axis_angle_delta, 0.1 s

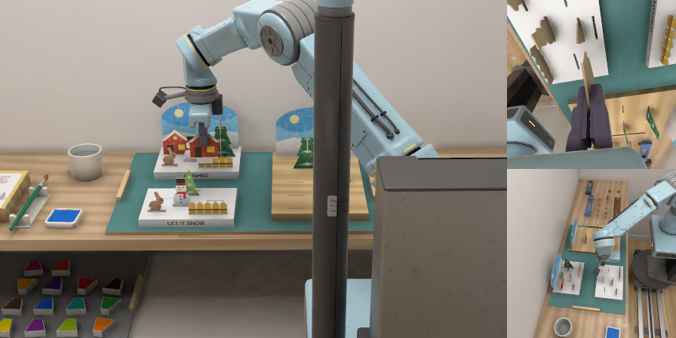R 503 420 155, -1 -1 -100, 100 1 -1, 1. Camera -1137 251 846, 91 4 -42, 3 -100 -2

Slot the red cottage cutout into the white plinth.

position: -1.4 4.9 0.2; rotation: 0.89 -0.30 0.35 0.2; gripper: 0.0
